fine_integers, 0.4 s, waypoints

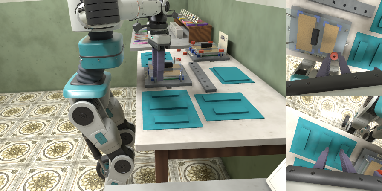R 292 -283 108, -3 0 -100, -26 96 1, 41. L 303 -77 115, 0 1 -100, 40 -92 -1, 27. Base. Camera 247 -1225 437, -2 92 -40, 100 0 -5
29170,-28303,10836,4115,-30811,-27,4088,30294,-7677,11496,-30700,-6366,29,2666,0,0,0

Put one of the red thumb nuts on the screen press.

28878,-30627,9123,8312,-30281,5,4088,28729,-10478,8810,-30678,-6763,8,2379,7,-6,3
